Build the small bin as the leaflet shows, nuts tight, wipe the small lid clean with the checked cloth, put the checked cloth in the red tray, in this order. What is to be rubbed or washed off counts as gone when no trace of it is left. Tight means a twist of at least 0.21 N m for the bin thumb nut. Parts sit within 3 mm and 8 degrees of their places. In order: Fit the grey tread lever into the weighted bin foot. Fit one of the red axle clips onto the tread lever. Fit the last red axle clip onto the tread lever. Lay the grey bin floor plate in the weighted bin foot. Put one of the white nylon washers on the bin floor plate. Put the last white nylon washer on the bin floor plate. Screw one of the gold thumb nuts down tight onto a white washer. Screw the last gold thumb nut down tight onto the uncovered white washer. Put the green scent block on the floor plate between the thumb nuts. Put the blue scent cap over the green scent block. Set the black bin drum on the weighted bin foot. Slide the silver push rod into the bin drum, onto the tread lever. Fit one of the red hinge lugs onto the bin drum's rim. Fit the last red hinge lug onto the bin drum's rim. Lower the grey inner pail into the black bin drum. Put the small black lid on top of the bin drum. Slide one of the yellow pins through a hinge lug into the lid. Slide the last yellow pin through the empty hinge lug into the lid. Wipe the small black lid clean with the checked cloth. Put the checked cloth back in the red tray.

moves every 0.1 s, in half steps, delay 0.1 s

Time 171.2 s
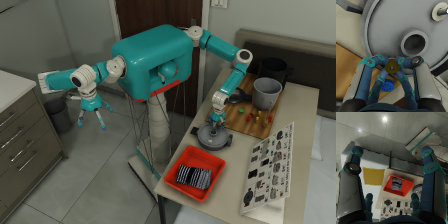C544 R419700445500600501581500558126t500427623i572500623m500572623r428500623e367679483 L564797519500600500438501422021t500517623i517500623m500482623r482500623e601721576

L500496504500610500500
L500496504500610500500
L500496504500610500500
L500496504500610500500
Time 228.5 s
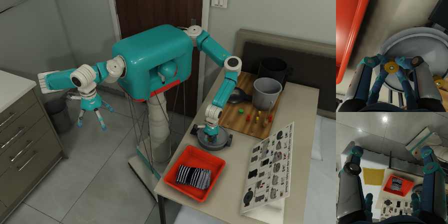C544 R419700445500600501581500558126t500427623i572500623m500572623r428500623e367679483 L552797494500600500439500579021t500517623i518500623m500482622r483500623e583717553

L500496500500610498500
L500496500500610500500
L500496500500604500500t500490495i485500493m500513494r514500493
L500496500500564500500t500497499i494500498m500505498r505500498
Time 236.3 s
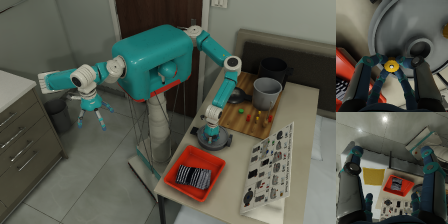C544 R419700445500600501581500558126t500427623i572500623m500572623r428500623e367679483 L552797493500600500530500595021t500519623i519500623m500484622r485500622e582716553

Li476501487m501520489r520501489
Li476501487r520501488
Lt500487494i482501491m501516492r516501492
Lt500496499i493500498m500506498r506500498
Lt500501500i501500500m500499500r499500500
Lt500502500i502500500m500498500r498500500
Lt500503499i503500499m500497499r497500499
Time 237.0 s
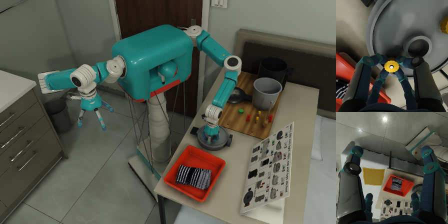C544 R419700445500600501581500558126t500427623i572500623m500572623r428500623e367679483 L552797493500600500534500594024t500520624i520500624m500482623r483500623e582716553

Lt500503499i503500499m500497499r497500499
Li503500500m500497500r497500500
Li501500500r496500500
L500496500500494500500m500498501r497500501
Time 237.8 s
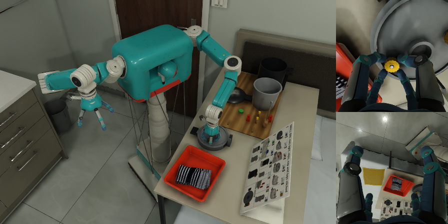C544 R419700445500600501581500558126t500427623i572500623m500572623r428500623e367679483 L552797493500600500506500600032t500523623i524500623m500477623r477500623e582716553

L498498502500402500500
L498496502500400500500
L498496500500400500500
L500498500500400500500
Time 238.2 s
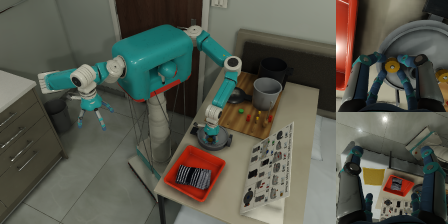C544 R419700445500600501581500558126t500427623i572500623m500572623r428500623e367679483 L552797494500600500437500578033t500523623i524500623m500476623r477500623e582717553

L500498500500402500500
L500498502500402500500
L498498502500402500500r498500501
L500498502500402500500
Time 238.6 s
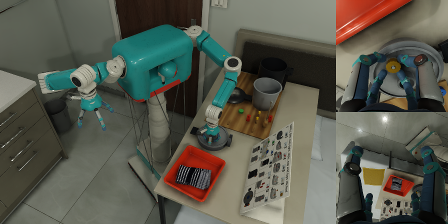C544 R419700445500600501581500558126t500427623i572500623m500572623r428500623e367679483 L552797493500600500401500515033t500523623i524500623m500476623r477500623e582718553

L500498502500400500500
L500496502500400500500
L498496500500400500500
L498498500500408500500
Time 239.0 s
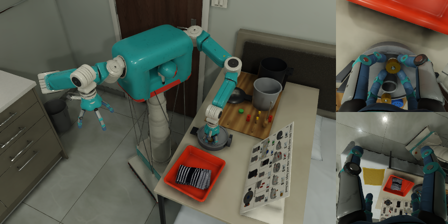C544 R419700445500600501581500558126t500427623i572500623m500572623r428500623e367679483 L553797494500600500417500444033t500523623i524500623m500476623r476500623e583719554

L498498502500444500500
L500498502500480500500
hold
Lt500497500i496500500m500503501r504500500
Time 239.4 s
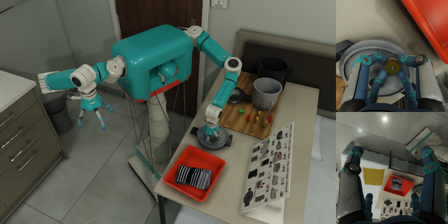C544 R419700445500600501581500558126t500427623i572500623m500572623r428500623e367679483 L553797493500600500449500414032t500523623i524500623m500478623r476500623e583719554

Lt500496501r505500500
Lt500496500i496500500m500504500r505500500
Lt500495500i495500500m500505500r501500500
Lt500495500m500506500
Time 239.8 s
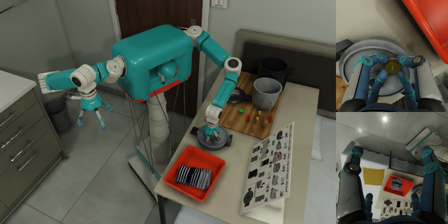C544 R419700445500600501581500558126t500427623i572500623m500572623r428500623e367679483 L552797494500600500449500414026t500520623i520500623m500480623r479500624e583719554

Lt500499500i495500500m500501500
Lt500500499i495500500m500500499
Lt500493497i492500497m500511495r511500496
Lt500486493i485500491m500520490r519500491
Li485500491
Lr518500491
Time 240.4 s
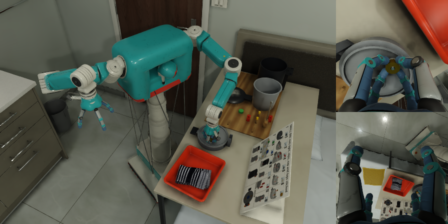C544 R419700445500600501581500558126t500427623i572500623m500572623r428500623e367679483 L553797493500600500449500414022t500518623i516500623m500482623r479500623e583719554

Lr519500491
Lt500487494i485500492m500519491
hold
Lm499520490r520500490
Lt500486493i484500491
Lr521500490
L498496500i483500490m499521489r521500489
L496494500m499521489
Lt500485493i482500490m499522488r522500489
Lt500484492i481500489m499523487r523500488
Li480500488m499524486r524500487
Lm499524486
L498494502500518500500m499524486
L498494502500554500500
L498496502500580500500m499524486
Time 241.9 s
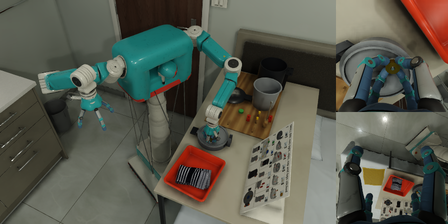C544 R419700445500600501581500558126t500427623i572500623m500572623r428500623e367679483 L553797493500600500444500417021t500517623i515500622m500483623r480500623e583719554

L498496500498588500500m499524486
L498496500498588500500m499524486
L500496504500588498500m499524486
L500496504500590498500i482500489m499524486
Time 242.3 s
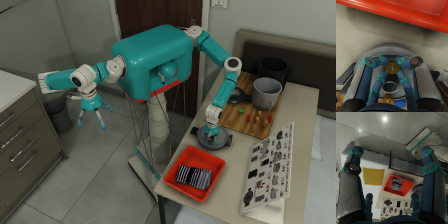C544 R419700445500600501581500558126t500427623i572500623m500572623r428500623e367679483 L552797493500600500407500464021t500517623i515500622m500482623r480500623e582718554

L500496502500590500500t500484491i480500489m498524486
L500496504500570500500m498524487
L502496504500534500500i482500490m498523487
L502496502500510500500i480500489m498523487
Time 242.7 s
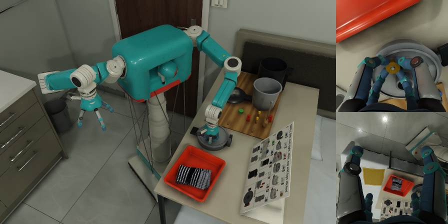C544 R419700445500600501581500558126t500427623i572500623m500572623r428500623e367679483 L552797493500600500403500523021t500517623i515500622m500483623r481500623e582718553

Lm498523487r522500488
Lm498523487
Lt500491496i489500495m499512495r512500495
Lt500499500i499500500m500501500r501500500
Lt500501500i501500500m500499500r499500500
L500498502t500502500i502500500m500497500r497500500
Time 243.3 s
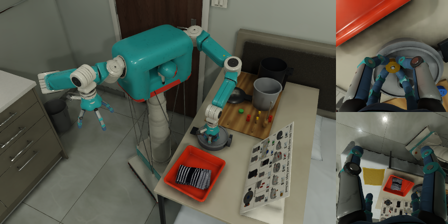C544 R419700445500600501581500558126t500427623i572500623m500572623r428500623e367679483 L552797493500600500403500526023t500519624i516500623m500483624r480500623e582718553

Lt500503499i503500499m500496499r497500499
Lt500504499i505500499m500495499r496500499
Li505500500m500496500r498500500
hold
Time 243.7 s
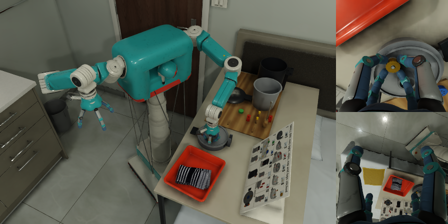C544 R419700445500600501581500558126t500427623i572500623m500572623r428500623e367679483 L552797493500600500404500527030t500522623i520500622m500479623r477500623e583718553

L498484502
L498462502
L500458500t500499500
L500476500
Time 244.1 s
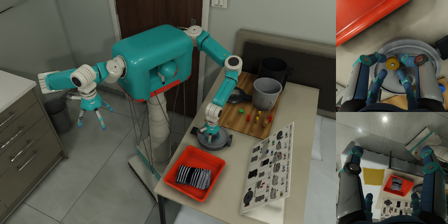C544 R419700445500600501581500558126t500427623i572500623m500572623r428500623e367679483 L552793494500600500404500527034t500524623i523500623m500477623r476500623e583715554

hold
hold
L518488524t500504500i505500500m500495500r496500500
L541480550500498500500t500507500i508500500m500492500r493500500
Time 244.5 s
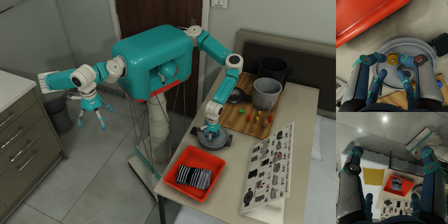C544 R419700445500600501581500558126t500427623i572500623m500572623r428500623e367679483 L552791493500600500404500527033t500523623i523500623m500477623r476500623e584714554

L559484569m500493500
L568490580500498500500
L572494583500498500500
L572496583502498500500
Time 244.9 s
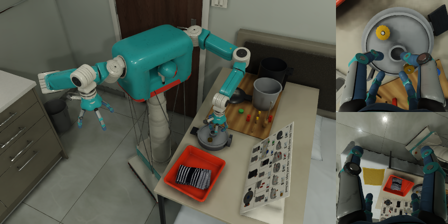C544 R419700445500600501581500558126t500427623i572500623m500572623r428500623e367679483 L564788507500600500403500526047t500530623i530500623m500470623r470500623e597710566

L572498583502498500500
L572500583500498500500e542476584
L572502583500498500500e537476589
L572500581500498500500
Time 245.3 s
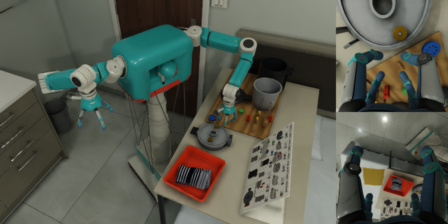C544 R419700445500600501581500558126t500427623i572500623m500572623r428500623e367679483 L580788525500600500403500524048t500530623i531500623m500469623r469500623e608706585

L572504583
L572506583502498500500
L572506581
L570510580500496500500
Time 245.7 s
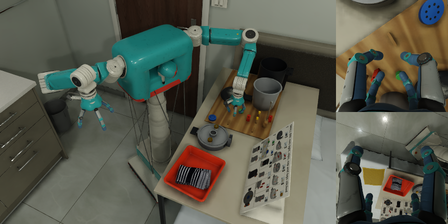C544 R419700445500600501581500558126t500427623i572500623m500572623r428500623e367679483 L596789543500600500403500523048t500530623i531500623m500469623r469500623e613702604

L561516572
L548518558500498500500
L527512532
hold
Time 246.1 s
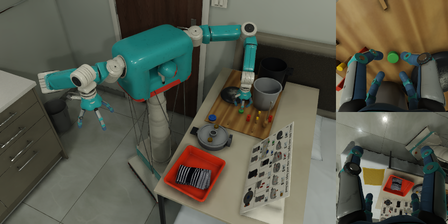C544 R419700445500600501581500558126t500427623i572500623m500572623r428500623e367679483 L609792559500600500402500521048t500530623i531500623m500469623r469500623e614701619

L500498500
hold
L498500500
L498514500500498500500
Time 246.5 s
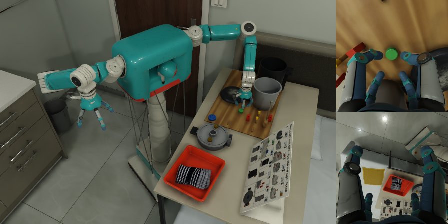C544 R419700445500600501581500558126t500427623i572500623m500572623r428500623e367679483 L610793560500600500402500521048t500530623i531500623m500469623r469500623e614701620

L498532500
L498538500
L500536500
L500530500
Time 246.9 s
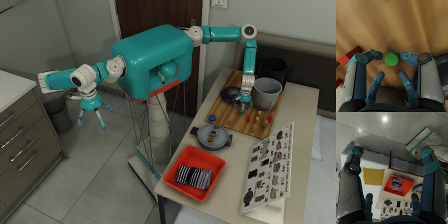C544 R419700445500600501581500558126t500427623i572500623m500572623r428500623e367679483 L610800560500600500402500520048t500530623i531500623m500469623r469500623e614704618

L500522500e501508486
Re500500500 L498510500e499502492
L500500500
hold
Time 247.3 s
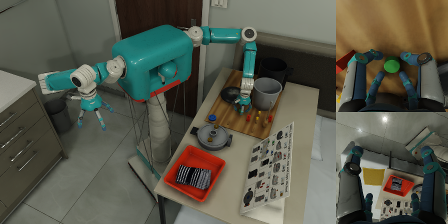C544 R419700445500600501581500558126t500427623i572500623m500572623r428500623e368680483 L610804559500600500402500520048t500530623i531500623m500469623r469500623e614707616

Lt500496500i497500500m500505500r504500500
Lt500495500i496500500r505500500
Lt500495500m500505500r505500500
Lt500495500i496500500m500506500r505500500
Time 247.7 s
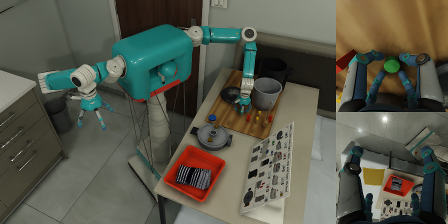C544 R419700445500600501581500558126t500427623i572500623m500572623r428500623e367679483 L610805559500600500402500520040t500527623i528500623m500473623r473500623e614707616

Lt500495500i496500500m500506500r505500500
Lt500495500i496500500m500506500r505500500
Lt500495500i496500500m500506500r505500500
Lt500495500i496500501m500506500r505500500
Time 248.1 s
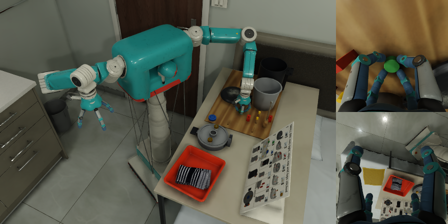C544 R419700445500600501581500558126t500427623i572500623m500572623r428500623e367679483 L610804559500600500402500520029t500521623i524500623m500479624r478500623e614707616

Lt500500499i496500501m500501500r503500500
Lt500501499i495500500r500500499
Li494500499r500500499
Lt500496499i496500498m500507497r505500498
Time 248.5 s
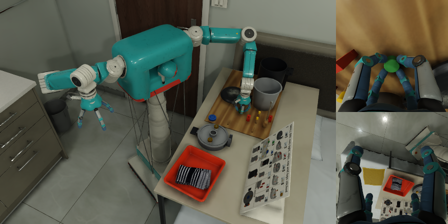C544 R419700445500600501581500558126t500427623i572500623m500572623r428500623e367679483 L610804559500600500402500520029t500522623i521500624m500479624r479500624e614707616

Lt500492498i491500496m500512495r511500496
Lt500492497i490500495m500513494r513500495
Lm500512495
Lr511500496
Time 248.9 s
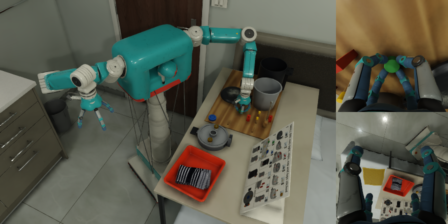C544 R419700445500600501581500558126t500427623i572500623m500572623r428500623e367679483 L610804559500600500402500520026t500520623i520500623m500480623r480500623e614707616

hold
hold
L498466500
L493434495
